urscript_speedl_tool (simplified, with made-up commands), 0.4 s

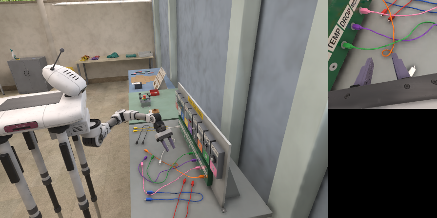R 9 777 1068, 42 71 -57, -81 0 -59, 41. Base. Camera 879, -2 42 91, 100 4 0

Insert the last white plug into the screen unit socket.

speedl(in_tool([-0.041, 0.068, -0.035, -0.86, 0.01, 0.86]), a=5)
rq_move(160)
set_base([0.000, 0.000, 0.000])
